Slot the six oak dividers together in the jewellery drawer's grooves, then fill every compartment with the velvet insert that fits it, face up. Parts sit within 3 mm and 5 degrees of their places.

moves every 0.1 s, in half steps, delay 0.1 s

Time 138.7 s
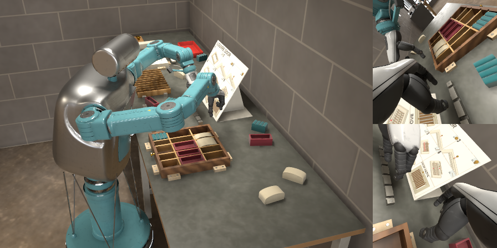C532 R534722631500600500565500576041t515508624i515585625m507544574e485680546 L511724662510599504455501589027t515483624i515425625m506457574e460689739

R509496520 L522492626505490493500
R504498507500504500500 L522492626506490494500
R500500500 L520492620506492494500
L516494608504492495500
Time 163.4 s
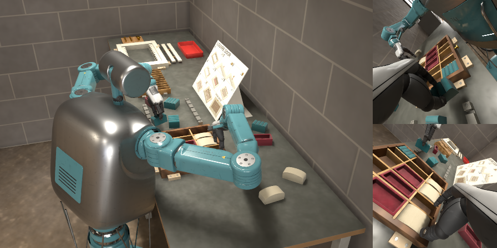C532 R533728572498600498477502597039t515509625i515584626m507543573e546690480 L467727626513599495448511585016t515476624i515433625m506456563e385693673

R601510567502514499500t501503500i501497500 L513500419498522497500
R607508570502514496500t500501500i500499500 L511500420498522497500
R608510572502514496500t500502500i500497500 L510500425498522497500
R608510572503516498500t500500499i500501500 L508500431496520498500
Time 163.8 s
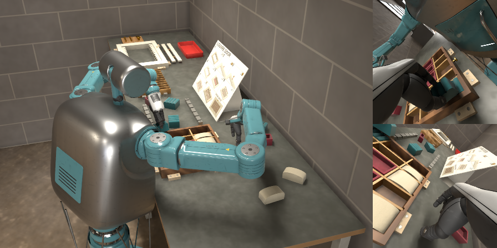C532 R553730585498600498486502599036t515511625i515582626m507543574e550689492 L470727608514599492463513592016t515476624i515433625m506456563e397692673

R603508567502516499500t500500499i500501500e510500582 L508500445496516498500
R593508562501514497500t500499500i500501500e506496582 L506500462499510498500
R575504549502510496500 L503500482499504498500
R552504535502506496500 Lt502489497i501509498
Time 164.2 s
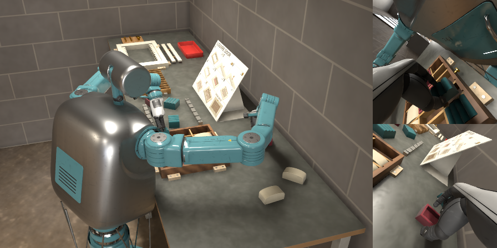C532 R575732599498600499496501600036t515511624i515582626m507543574e553690510 L471727596515598489474514596016t515476624i515433625m506456563e408693671

R528502516501504497500
hold
hold
R500500500
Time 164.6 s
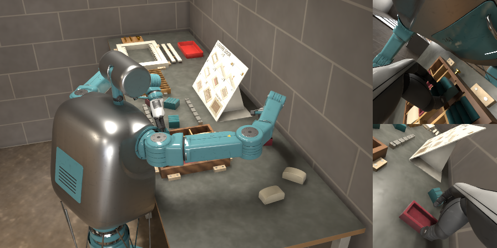C532 R582733604499600500499500600037t515511624i515582626m507543574e553690517 L472727595515598489475515596016t516475624i515432625m506456563e408693671

R501502502 L500500500500502500500
R499514503 L499504498499504498500
R499526503501500497500 L499510498498508497500t500491498
R498534501 L500518500
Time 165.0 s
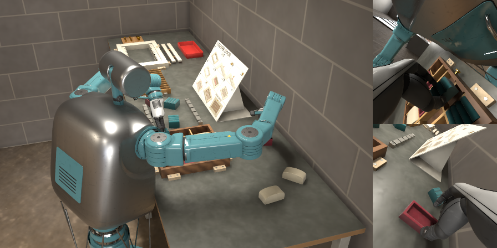C532 R582734604500600500499500600037t515511624i515582626m507543574e553691517 L472728595515598488476515596016t516475624i515432625m506456563e408694671

R500536500t500503500i500498500 L500522500
R500530500t500505500i500495500 L498518501
R500520500t500505500 L498510501501500502500
Rt500504500i500495500 L501506497509500511500
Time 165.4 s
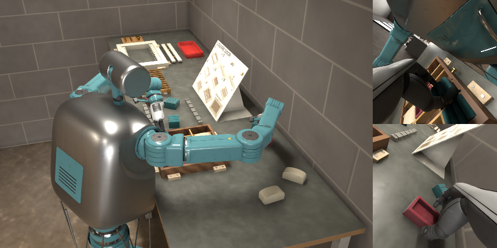C532 R582741604501600500499500600034t515513624i515580626m507543574e553694516 L471732595516598487479516596016t516475624i515432625m506456563e408697671

Rt500504500i500494500 L504508495515500522500e547468489
Rt500504500i500494500 L505510493516500521500
Rt500504500i500494500 L506512494513500515500t500493499i501508499
Rt500502499i500497499 L502514496508500509500t500498500i500503500
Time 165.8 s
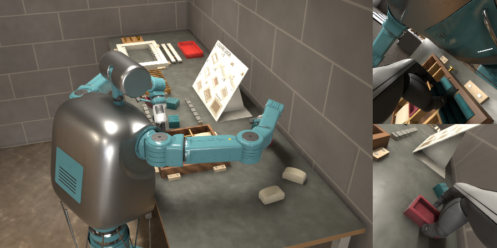C532 R582742604501600500499500600027t515517625i515574626m507543574e553694516 L472733595505600495478506597016t516475624i515432625m506456563e415692670

R498498501t501506499i501493499m500500498 L503514498t500501500i500499500
R491488501t501510499i502490498m500500497 L502508499
R480472502t501511499m500500497 Lt500502500i500498500
R467454503500498500500t501512498i501489498m500500497 Lt500502500i500498500
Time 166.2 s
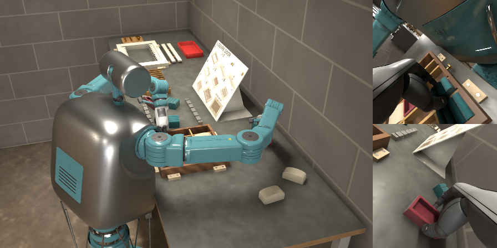C532 R581741604501600500499500600026t515518624i515573625m507543572e553694516 L472736594501600499477501597018t516477624i515431626m506456563e418692669

R454442504499496498500m500500497e500466488 Lt500505500i500495500m500500502
R442440503497494499500m500500497e499462491 Lt500506500m500501506
R434440506497494499500m500500497 L500496500t500506500m500502507
R430446506497494499500 L500472500t499505501m500501507
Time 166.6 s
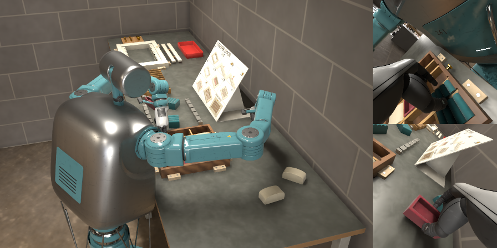C532 R572730605502600499497501600025t515518624i515573625m507543569e553688514 L472736594501600499477501597024t516480624i515426626m506456565e418692669

R430452506497494499500m500500497 L500450504500498500500t499500501m500500505
R430472506497494499500 L497460523500488500500t500498500
R430490506497494499500 L492486546500474500500
R430500506497494499500m500501498 L486502572500460500500m500499501e412490520
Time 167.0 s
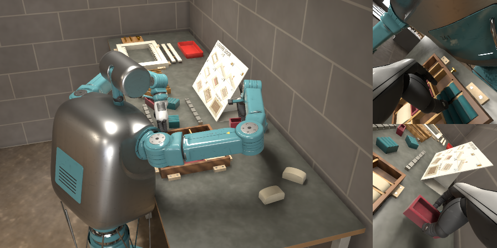C532 R557720606503600498493503600025t515518624i515573625m507543565e552683514 L472729596501600499474501597027t515483625i515425626m506457573e417689669

R430500506497494499500 L483504591500450500500t500501500i501498500e397496518
R430500506497494499500 L480504602500444500500e389500511
R431502508497494499500 L478506607500442500500i500499500e393502502
R431500508499494498500 L479504609501440502500
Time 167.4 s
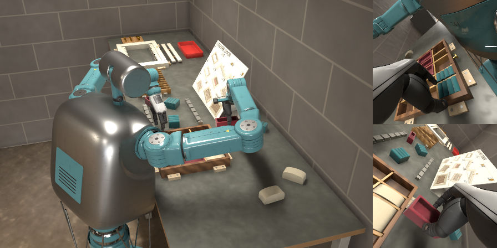C532 R542721607504600496488505599025t515518624i515573625m507544563e552681515 L469729614501600499443502582027t515482624i515424626m506456574e396688673

R429500504499494498500 L479504609501440502500
R431498505497494499500e494480522 L480502610503440501500
R431498505497494499500e493480527 L479504609503440501500
R430500506497494499500 L479504609500440500500
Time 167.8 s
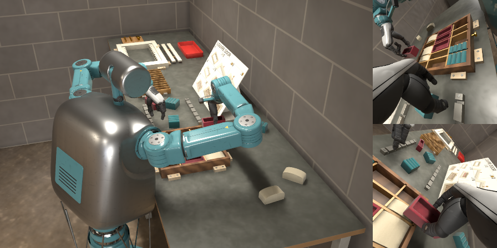C532 R527720609506600494484506599025t515518624i515573625m507544563e551678520 L465730637501600500413501550027t515482624i515424626m506456574e376689671

R430502506497494499500 L479504609500438500500
R430500506499494498500 L479504609501438502500
R431498505499494498500 L481504608501440502500
R431500505497496499500 L481504608501440502500
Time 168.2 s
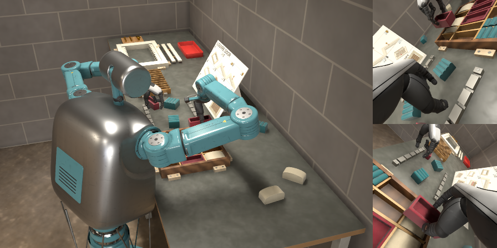C532 R512720610507599493480508598025t515518624i515573625m507544563e549675527 L460731661501600500400501507027t515483624i515424626m506456574e365690668

R432504507497496499500 L479504609503440501500
R434514506499494498500 L481504603502444499500e494496497
R440526504499494498500 L484504592500448500500e500494500
R454532504499496498500 L488502571500460500500
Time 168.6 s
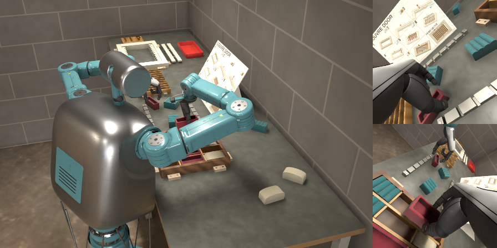C532 R498722611509599492477510597025t515518624i515573625m507544563e546673536 L456732683500600500407500464027t515483624i515424626m506456574e362690666

R467530503 L492502551503472501500
R482516501500498500500e494498513 L495500528503486501500
hold
R500500500
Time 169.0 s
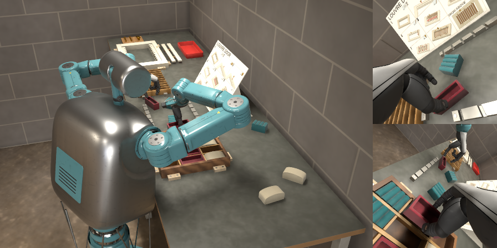C532 R491727612510599492475511596025t515518624i515573625m507544563e544674541 L454732695500600500417500444027t515483624i515424626m506456574e363690667

L501500497500500500500
hold
hold
R501504502 L498514501
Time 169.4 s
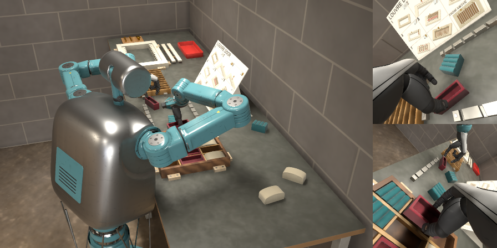C532 R491727612510599492474511596025t515518624i515573625m507544563e544673541 L454732695500600500417500444027t515483624i515424626m506456574e363690667

R504510502 L497528502
R504518502 L497538502
R500522500 L497538499t500497500i500504500
R497516499 L499530498t500495500i500506500
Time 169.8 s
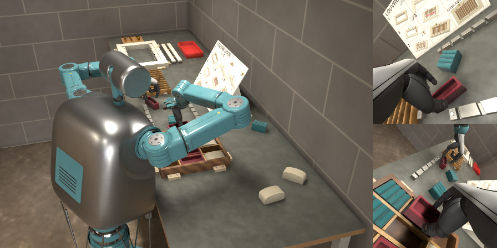C532 R491730612510599492474511596025t515518624i515573625m507544563e544675541 L453738695500600500417500444027t515482624i515424626m506456574e362691667

R497510499501500502500 L500520500t500495500i500506500
R502508499505500509500 Lt500495500i500506500
R503508498510500513500 Lt500496500i500506500
R504510495511500515500 Lt500496500i500507500
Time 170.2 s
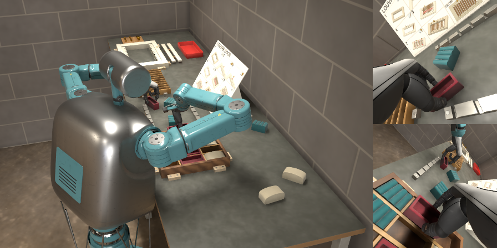C532 R491732612506600494474507596025t515518624i515573625m507544563e545677541 L453742695500600500417500444018t515477625i515431626m507456574e362692667

R501512495509500511500t500508499i501491499m500501499 Lt500499499i500503499
R503514498506500506500t500503500i500497500m500501500 Lt500494499i501506498m500500499
R504512500t500499500i500501500m500499500 L499498498t501490498i502510497m500500497
R503506501t500499500m500499501 L504488491502506499500t501488498
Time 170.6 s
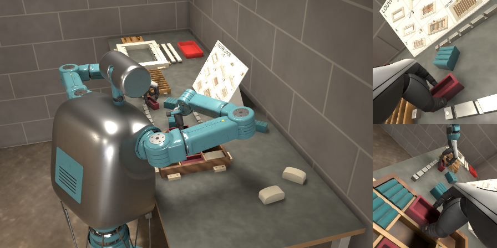C532 R491735612500600500474500597027t515518624i515573626m507545563e548682536 L453742695500600500417500444017t515477624i515433625m507456573e362692667

Rt500498500i500502500 L509474479502512499500i501510497m500500497
Rt500498500i500502500 L516458463499522498500m500500497
Rt500495500i500507500m500500501 L523448448499530498500m500500497
Rt500496500i500506500m500499505 L529448435500538496500m500500497
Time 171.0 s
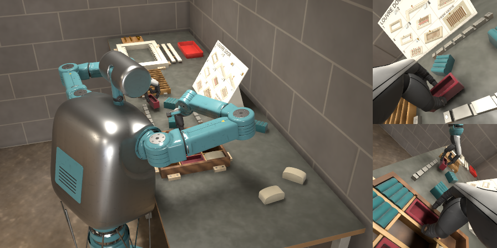C532 R492735612500600500474500597030t515515624i515576626m507544564e548683536 L456735689501600500411501454016t515476625i515434625m507456569e362691666

R500496500t500498500i500504500m500500506 L533456425500544496500
R500472500m500500506 L534474423498546497500m500500497e518490508
R504450500m500500506 L536490422498546497500e524490509
R524460505500506500500 L534498423498546497500m500500497
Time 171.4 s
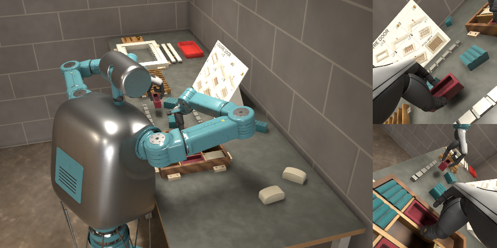C532 R492732612500600500474500597035t515513624i515581626m507544570e548682535 L463728674503600499401503484016t515476625i515434625m507456566e365689668

R548486512500512500500 L534500423498546497500
R577502518500518500500e509504472 L534502423495546496500
R595506521500522500500t500502500i500498500e511504466 L534502423495544496500m500499499
R608506523500526500500t500504500i500496500 L534500423496544498500
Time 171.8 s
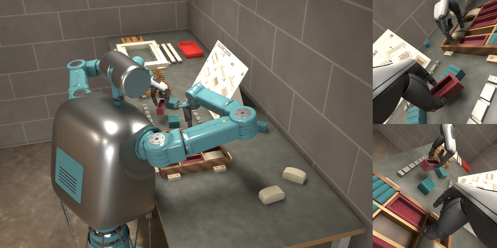C532 R504729615500600500483500599035t515513624i515581626m507543574e549680531 L470728657505600496402506518016t515476625i515434625m507456564e372689670

R613506525500528500500t500501500i500499500 L535500424496546498500
R616506525500528500500 L535500424496546498500
R616506525501528497500 L535500424496546498500
R616504525501528497500e500504500 L534500423496546498500e572504505
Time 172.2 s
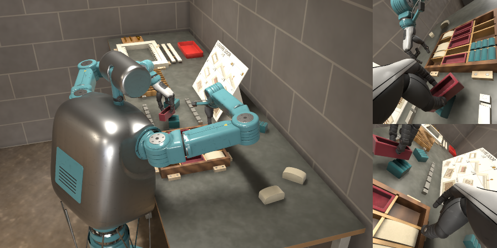C532 R528730620499600500503500600032t515514624i515579626m507543574e551682527 L477728640505600492413508549017t515476625i515434625m507455563e384690672

R616504525502528499500e500502507 L536500422496544498500e574502501
R613506525502526499500e497504515 L536500422495544499500e581506497
R613506525499526498500 L535502424495546499500
R614504526499528498500 L535500424495546499500
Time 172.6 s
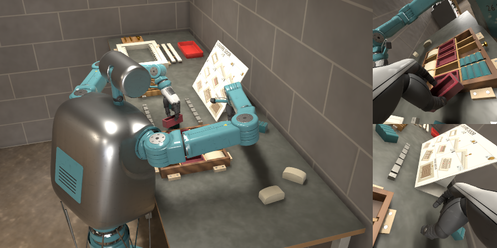C532 R552731625499600500523500597032t515514624i515580626m507543574e551683528 L485728624503599487434511575017t515476625i515434625m507455563e400691673

R614506526502528499500 L535500424496544500500
R609506525502526499500 L534500427497542499500
R598506522501524497500 L531500434497538499500e580504470
R575502519501520497500 L523502448497530499500
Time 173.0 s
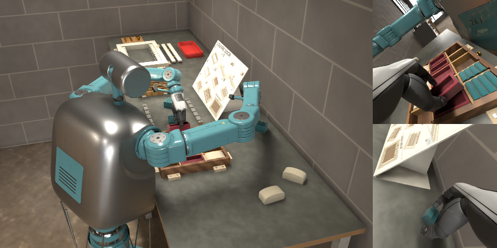C532 R576732630499600500542501591032t515514624i515580626m507543574e548686536 L492728608499599485462514591017t515476625i515434625m507455563e420694668

R552500514501514497500 L517504465497520499500
R526500508 L508504482498510501500
R509500504
hold
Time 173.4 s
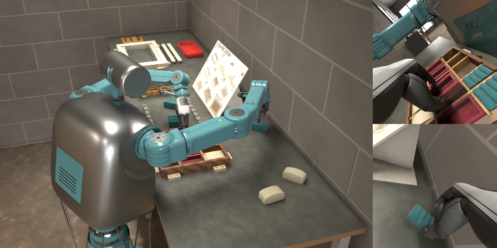C532 R586733632500600500549500587032t515514624i515580626m507543574e545687545 L494728601496599483474515595017t515476625i515434625m507455563e430695663

hold
hold
hold
R498500501
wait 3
R498512501501500502500 L499504498503502501500
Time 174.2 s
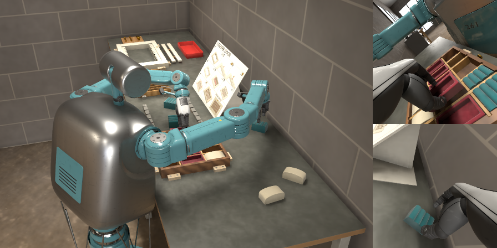C532 R586733632500600500549500587032t515514624i515580626m507543574e545687545 L494728601496599483473515595017t515476625i515434625m507455563e430695663

R496526500 L501510497505502501500
R497536499 L501514497505502501500
R500536500t500502500i500497500e501510502 L500516500t500488497i502510498
R500528500t500505500i500495500 L500512500
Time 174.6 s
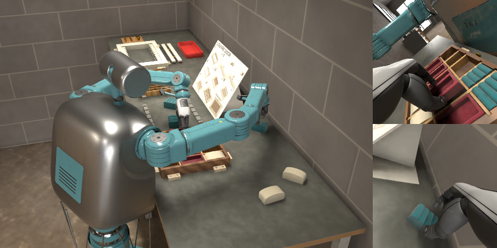C532 R585737632500600500549500587032t515514624i515580626m507543574e546690544 L494730601495599486474512596017t515476625i515434625m507455563e431695663

R500516500i500495500 L503508501502500499500
R500510500t500504500i500494500 L503506498511500496500
Rt500504500i500493500 L501508495522500494500
Rt500504500i500493500 L500510493523500496500
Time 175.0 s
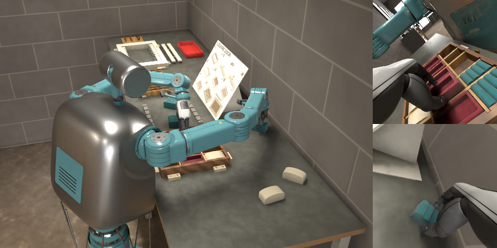C532 R585741632500600500549500587025t515519624i515574626m507543574e546691544 L495732601496599490475509596016t515475624i516433626m507455563e431695663

Rt500504500i500493500 L500514493517500497500t500492498i500509498
Ri500495499 L497514495511500498500t500498500i500503500
R499498498t500507499i501492498m500500498 L496512498t499501500i500499500
R491488496500498500500t501511498i502489497m500500497 L499508498t500501500i501499500
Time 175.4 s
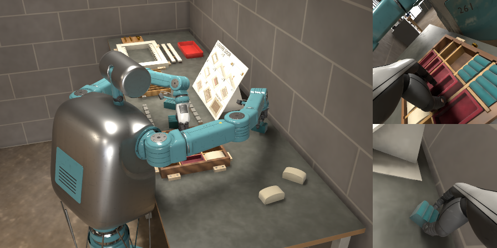C532 R585741632500600500549500587022t515520625i515570626m507543574e546691544 L494735600499600503475497597017t515475624i515432626m507455563e433691662

R481474495499496498500m500500497 Lt500502500i501498500
R464458490497492499500t501513497i502488497m500500497 Lt500502500i500498500
R453448486497488499500i501488497m500500497 Lt500505500i500494500m500501502
R439448482497486499500t501512498m500500497 Lt500504500i500493500m500501505
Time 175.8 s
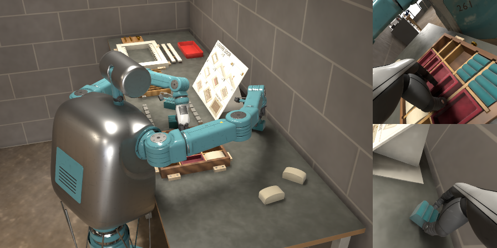C532 R581737631500600499546500589021t515521624i516569626m507543570e547688541 L494736600499600503475497597020t515478624i516430626m507455563e433691662

R430458478497486499500 L500496500i500493499m500502507
R427476477496484500500m500500497e508476465 L500470500m500501507e498478501
R428490479496484500500e506482471 L500448504500498500500i499500500m499500506e496466500
R426498480496484500500m500500497e505492476 L497460523500486500500i499502500
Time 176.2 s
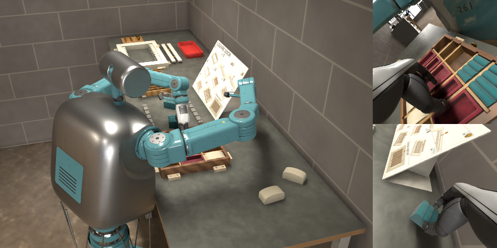C532 R567728627502600498536502593021t515520624i515569626m507543567e549682533 L494734600499600503475497597026t515481624i516423625m507457570e433690662

R425500478497484499500e504492479 L495486547500472500500
R426502480497484499500e503492482 L492500574498458501500m500500501
R426500480496484500500m500501498e502494487 L491502593499448498500t500503500i500497500
R428500479496484500500e501492490 L488502604500442500500t500509500i500492500
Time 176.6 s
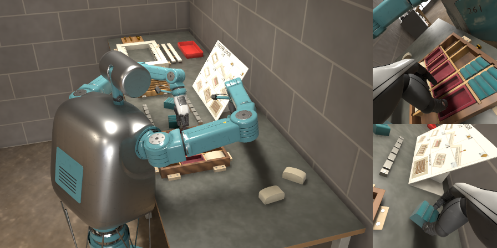C532 R551728622503600496525503597021t515520624i515569626m507543564e550680528 L494729609498600503457497590026t515482624i515424625m506457574e425686666

R427500477497484499500 L487502609500438500500t500513500i500488500
R427502477496482498500 L488502611500438500500t500510500
R426500480496482498500 L489502610500438500500
R426498480497484499500 L488502611500436500500
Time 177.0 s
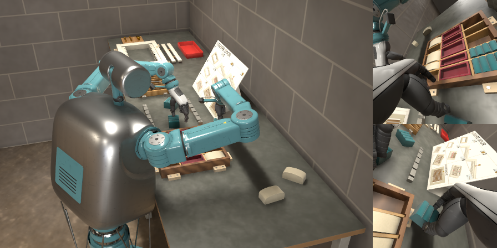C532 R536728618505600494514505599021t515520624i515569626m507544563e550679527 L491729632498600501423498563043t515493624i515413625m506457574e408685671

R427500477496484500500 L488502611501436497500e440490504
R425500478496484498500 L488502611502438499500e450486501
R426500480496484498500 L489502610502438499500
R428500479497484499500 L489502610502436499500
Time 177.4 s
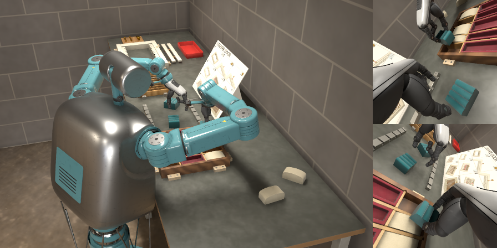C532 R520728613508599492502508600021t515520624i515569626m507544563e550677528 L489729655498600500402498522045t515495624i515412625m506457574e395684672

R428500479497484499500e493484516 L488502611502436499500
R425500478497484499500 L488502611500436500500
R425500478496484498500 L488502611500436500500
R428498479496484498500 L489502610502436499500
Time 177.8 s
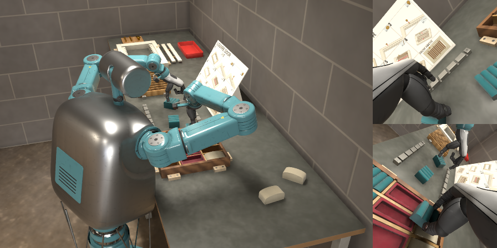C532 R505728609510599491490510599021t515520624i515569626m507544563e548674532 L486730679499600499403499475045t515495624i515412625m506457574e391683672

R428494479499484498500 L489502610502438499500e518490499
R431492480499486498500 L488504611503438501500
R436492481497486499500 L488500608503438501500
R453494486497488499500 L490504603502440499500
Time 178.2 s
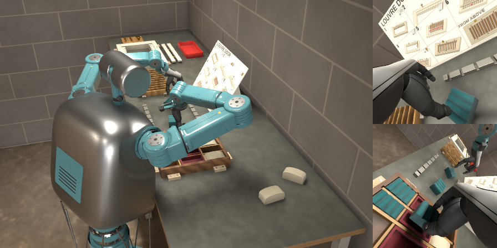C532 R489727604513599492479511597021t515520624i515569626m507544563e545671538 L484730703500600499425499434045t515495624i515412625m506457574e394682672

R467494491499492498500 L494502594502446499500
R483496494 L495502572503458501500
L496502549503470501500
R500500500 L498502524503484501500
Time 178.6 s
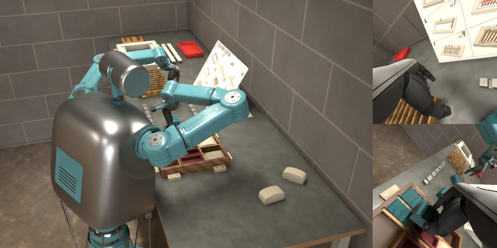C532 R482726602515599491473512596021t515520624i515569626m507544563e542669543 L482731722500600499455499411045t515495624i515412625m506457574e403683672

L502500508
hold
L500500500500500500500
hold
B493495499
